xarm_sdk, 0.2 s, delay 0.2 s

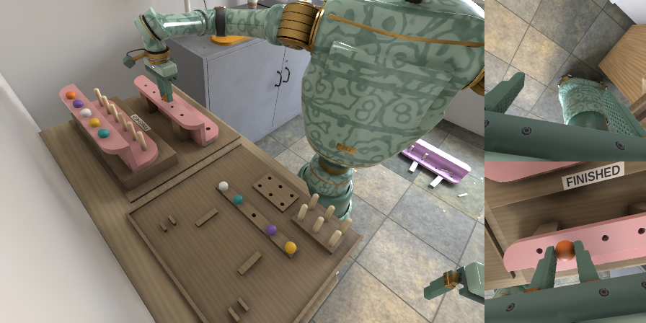R 243 -588 167, 1 1 -100, -36 -93 -1, 26. L 498 278 111, 0 0 -100, 0 -100 0, 110. Base. Camera 797 -83 638, -63 -25 -74, -42 91 5
right.set_servo_cartesian([243.1, -587.6, 167.4, -179.4, -0.3, -21.1])
right.set_gripper_position(204)
left.set_servo_cartesian([497.8, 278.0, 111.1, 180.0, 0.1, 0.0])
left.set_gripper_position(850)
base.move(0.0, 0.0, 0.0)

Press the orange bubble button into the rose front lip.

right.set_servo_cartesian([197.7, -679.7, 165.0, -179.9, -0.3, -21.3])
right.set_gripper_position(1)
left.set_servo_cartesian([497.8, 277.9, 111.2, 180.0, 0.1, 0.0])
